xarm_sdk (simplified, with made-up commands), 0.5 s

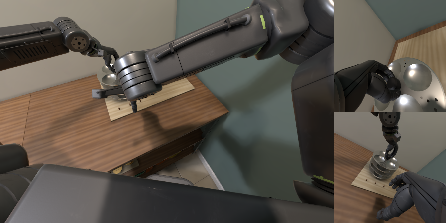R 360 154 183, -6 17 -98, 95 32 0, 64, tips 12 1 105, 18 77 105, 3 77 105, -11 78 102, -23 77 91. L 560 311 152, 0 0 -100, -98 19 0, 27, tips 17 -18 104, 21 -59 105, 5 -57 104, -9 -36 47, -18 -35 43. Base. Camera 123 11 500, 55 7 -83, 13 -99 0
right.set_servo_cartesian([360.4, 153.8, 183.1, -179.7, -10.1, 108.4])
right.set_gripper_position(674)
right.move_thumb(12.4, 0.8, 104.8)
right.move_index(18.0, 77.1, 105.2)
right.move_middle(3.3, 77.4, 105.2)
right.move_ring(-10.5, 78.2, 102.3)
right.move_little(-22.9, 77.0, 91.0)
left.set_servo_cartesian([560.3, 310.6, 151.9, -179.7, 0.0, -100.8])
left.set_gripper_position(280)
left.move_thumb(17.1, -18.5, 103.9)
left.move_index(21.2, -58.7, 105.4)
left.move_middle(4.6, -56.5, 104.5)
left.move_ring(-8.6, -36.1, 47.3)
left.move_little(-18.4, -35.2, 43.1)
base.move(0.0, 0.0, 0.0)

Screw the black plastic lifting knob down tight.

right.set_servo_cartesian([360.0, 153.9, 183.2, -179.7, -10.1, 108.5])
right.set_gripper_position(682)
right.move_thumb(12.2, 0.7, 104.8)
right.move_middle(3.3, 77.6, 105.3)
right.move_ring(-10.5, 78.4, 102.3)
right.move_little(-23.4, 78.8, 90.4)
left.set_servo_cartesian([542.6, 311.4, 208.3, -179.8, 0.0, -101.0])
left.set_gripper_position(532)
left.move_thumb(13.6, -5.3, 104.9)
left.move_index(20.2, -73.7, 105.4)
left.move_middle(4.6, -72.1, 105.5)
left.move_ring(-8.6, -34.1, 50.3)
left.move_little(-18.4, -34.2, 45.1)
base.move(0.0, 0.1, 0.0)
